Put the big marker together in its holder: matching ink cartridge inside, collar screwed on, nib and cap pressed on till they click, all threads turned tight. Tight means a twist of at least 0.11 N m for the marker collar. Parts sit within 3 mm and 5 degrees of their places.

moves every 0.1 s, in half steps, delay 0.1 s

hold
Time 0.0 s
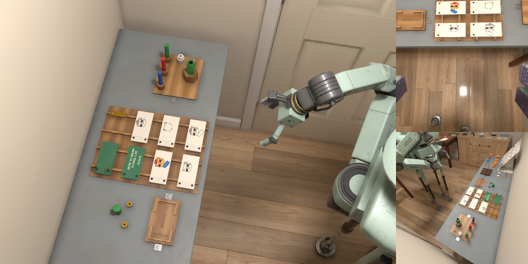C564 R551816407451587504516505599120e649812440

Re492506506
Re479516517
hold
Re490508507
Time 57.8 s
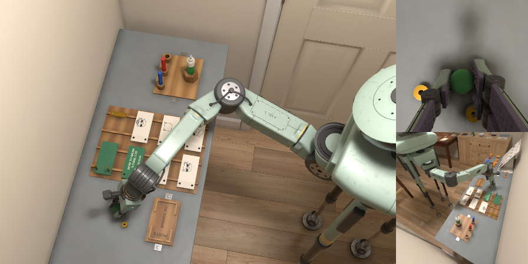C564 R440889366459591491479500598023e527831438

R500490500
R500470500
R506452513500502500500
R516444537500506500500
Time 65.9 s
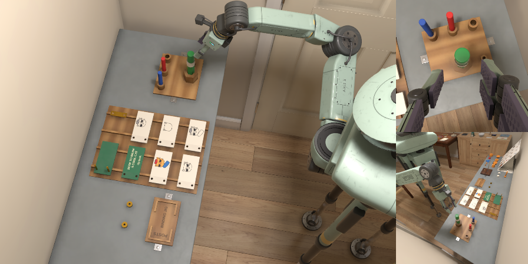C564 R511841489461590519543500590044e619818479

hold
R502500499
hold
hold
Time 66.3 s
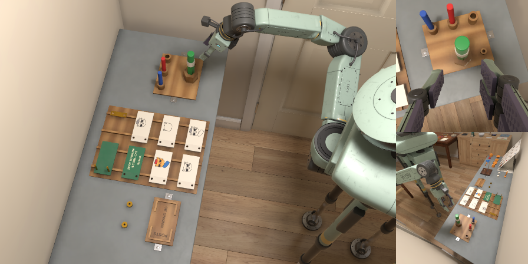C564 R512842489462590518543500590044e620818479

hold
hold
hold
hold
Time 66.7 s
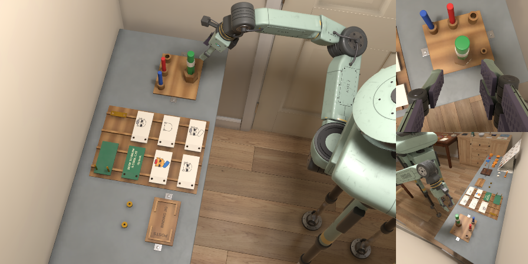C564 R512842489462591518543500590044e620818479

hold
hold
hold
hold
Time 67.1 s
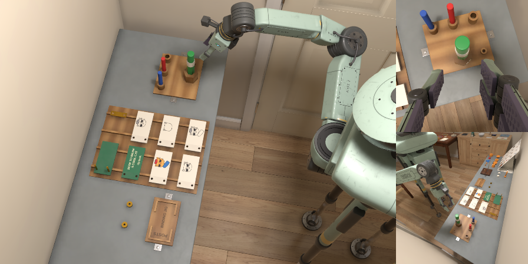C564 R512842489462591518543500590044e620818479

done
